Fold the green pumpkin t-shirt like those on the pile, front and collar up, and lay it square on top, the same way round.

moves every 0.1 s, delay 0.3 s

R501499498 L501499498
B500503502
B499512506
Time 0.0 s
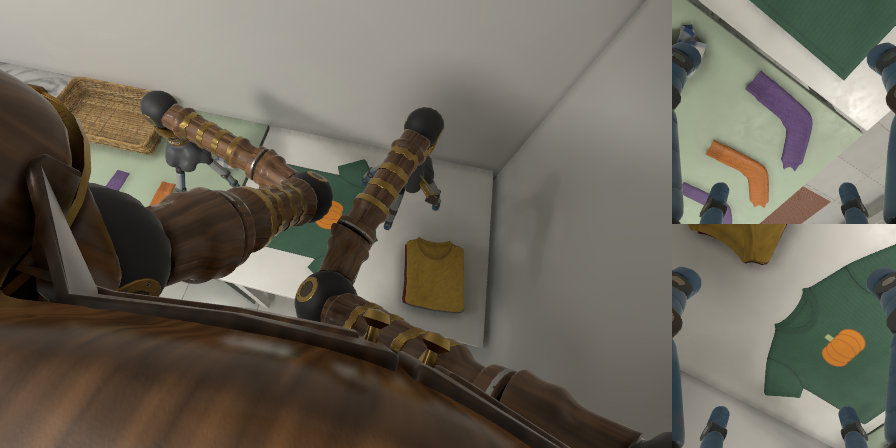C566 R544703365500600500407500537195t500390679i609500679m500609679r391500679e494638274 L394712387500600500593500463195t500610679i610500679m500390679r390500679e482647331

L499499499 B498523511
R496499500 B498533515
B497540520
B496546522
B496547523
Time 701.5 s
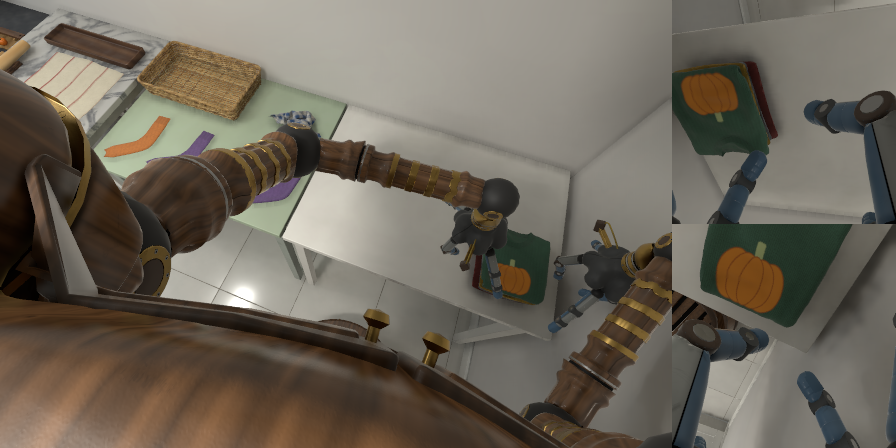C566 R653707300496600504577505436050t500465679i640500663m500535678r354500658e591668221 L589708328519598501406519471062t500541679i646500657m500459679r354500658e474632351

R496499500 L479500512501494501500t500505500m500495500
R496499500501500499500t500496500m500504500 L478500512501493501500t500504500m500496500
R495499500 L478501512501493501500t500505500m500495500e483501502
R495499501t500496500m500505500 L479501512500494501500t500504500m500495500e484500503
R496499501501500499500 L479500513501494501500t500505500m500495500e484501502
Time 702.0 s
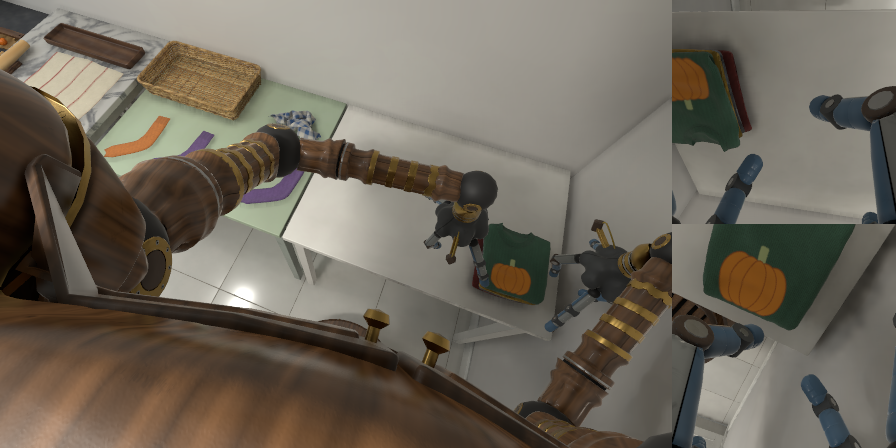C566 R652707301497600505577505436062t500459679i640500663m500540678r354500658e589669221 L579708334518598504410518460076t500548679i646500657m500452679r354500658e464635352

R496499500t500495500m500505500 L478500512501493501500t500504500m500496500e484502500
R495499500t500497500 L478500511501493501500t500505500m500495500e483502500
R495499501t500495500m500505500 L479501511500494501500t500504500m500496500
R495499501501500499500 L479501511500494501500t500504500m500495500
R496499500t500495500m500505500 L479500512501494501500t500504500m500496500
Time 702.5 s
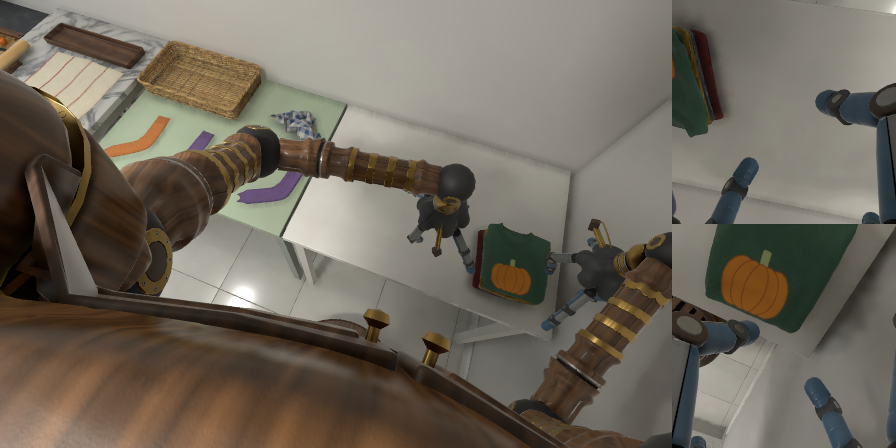C566 R650707301499600507577505437072t500454679i640500663m500546678r354500658e586670222 L569709341516598507415518451089t500555679i646500657m500446679r354500658e453636352

R496499500t500497500 L479500512501494501500t500505500m500495500
R496499500t500496500m500505500 L480500511501494501500t500504500m500496500
R495499500501500499500 L481501511501494501500t500505500m500495500e487499500
R496499500t500496500m500504500 L481501511501494501500t500504500m500495500e487498500
R496499500 L481500511501494501500t500505500m500495500e487499499
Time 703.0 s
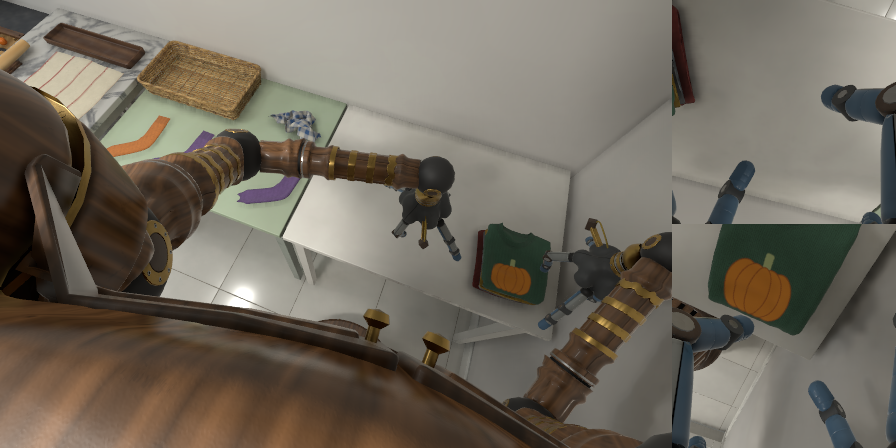C566 R649707302499600508577505437087t500447679i640500663m500553679r354500658e584671222 L557709348514598510422517440104t500562679i646500657m500439679r354500658e443638351

R496500500t500496500m500504500 L482500509500494501500m500495500e488500499
R496500500t500497500 L483500509500495501500t500505500m500495500
R497499500501500499500t500495500m500505500 L484500509501495501500t500504500m500495500
R496499500e493501506 L485500508501496501500t500505500m500495500
R496499500t500496500m500505500e494501506 L485500508501496500500t500504500m500496500
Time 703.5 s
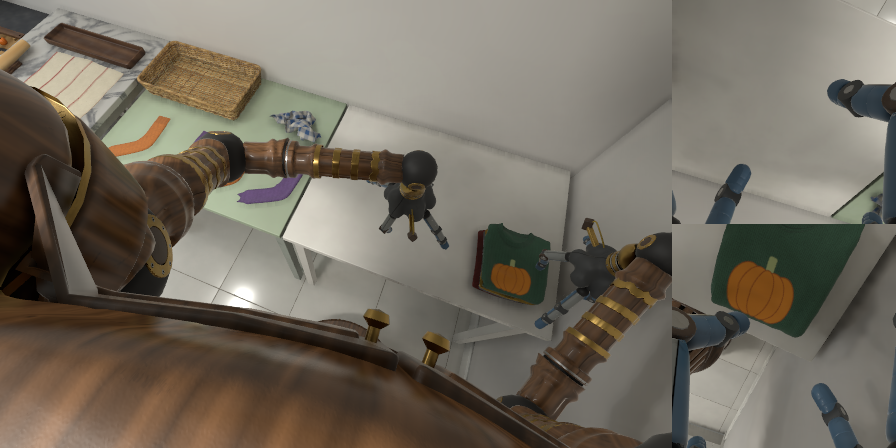C566 R647707303500600508577505437097t500441679i640500663m500558679r354500658e581671223 L547710354511599513429517432118t500569679i646500657m500432679r354500658e435638350

R497499500t500497500 L486500508500496500500t500505500m500495500
R497499500t500496500m500505500 L487500507500496501500t500504500m500495500
R497500500 L488500506501496501500t500505500m500495500
R497500500501500500500t500495500m500505500 L489500505501496500500t500504500m500496500
L490500505500497500500t500505500m500495500
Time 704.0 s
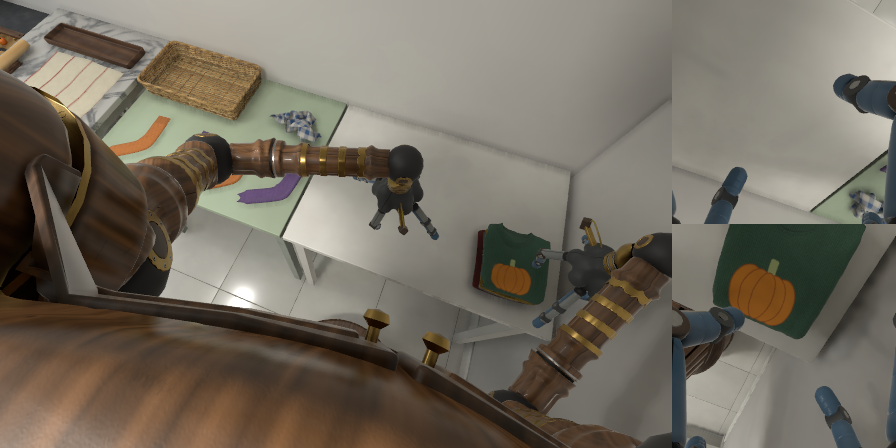C566 R646707303501600509577505437109t500436679i640500663m500564679r354500658e577672225 L539711359509598515435517426131t500576679i646500657m500425679r354500658e429638349

R498499499t500496500m500504500 L490500505500498501500t500504500m500495500
R498499499500500499500 L491500504500498501500t500508500m500491500
L494500502501498500500t500512500m500487500
Lt500516500m500484500
Lt500517500m500483499
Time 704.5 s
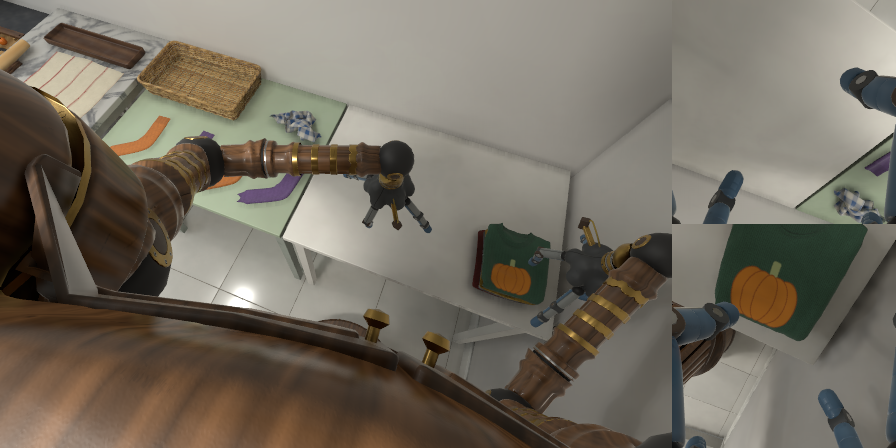C566 R645707303501599510577506437121t500430679i640500663m500570679r354500658e576672226 L534711363507598516439517422146t500583679i646500657m500417679r354500658e424639348

L499499499t500511501m500485499
Lt500506501
L499499500t500506499
Lt500504499
Lt500501499
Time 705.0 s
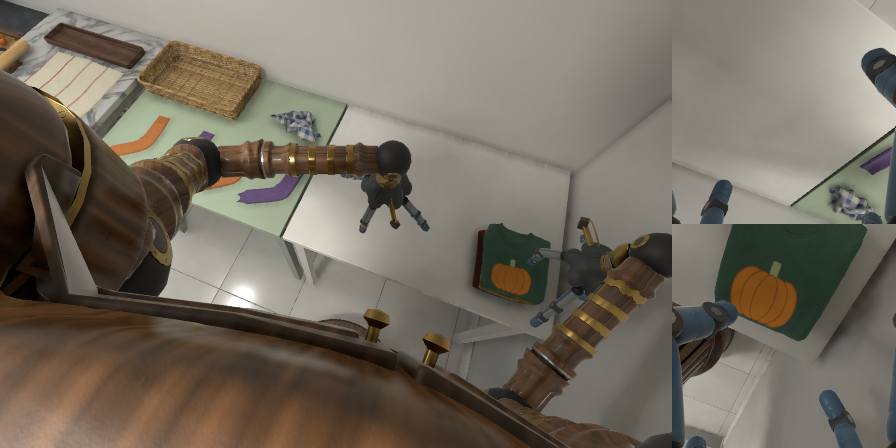C566 R645707303502599510577505437123t500428679i640500663m500571679r354500658e575672226 L532711364507598517441518422188t500604679i646500657m500397679r354500658e423639347

Lt500499500
hold
hold
hold
hold
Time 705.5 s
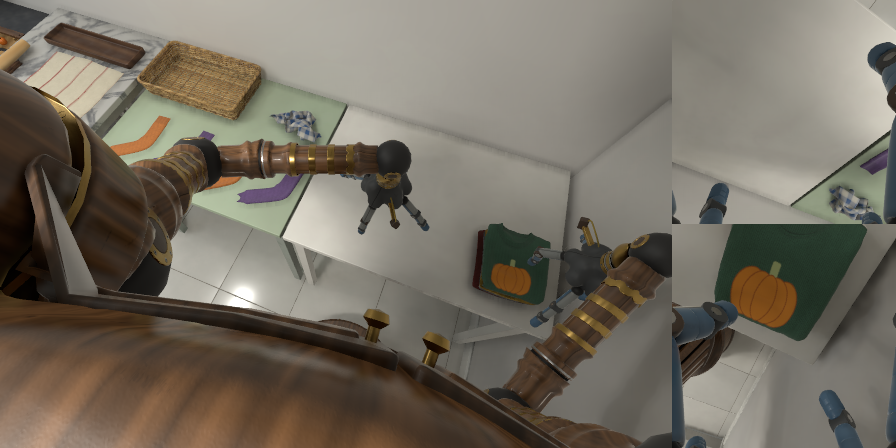C566 R645707303502599510577505437123t500428679i640500663m500571679r354500658e575672226 L532711364507598517441518421195t500610679i646500657m500390678r354500658e423639347

hold
hold
hold
hold
hold
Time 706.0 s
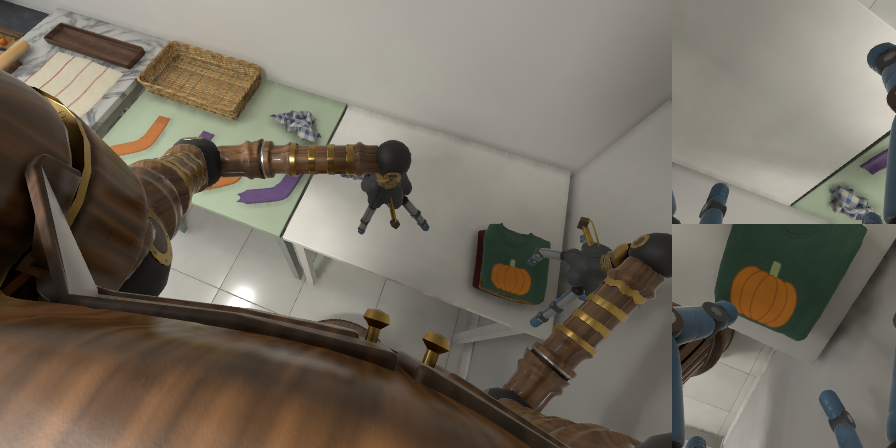C566 R645707303502599510577505437123t500428679i640500663m500571679r354500658e575672226 L532711364507598517441518422195t500610679i646500657m500390678r354500658e423639347

done
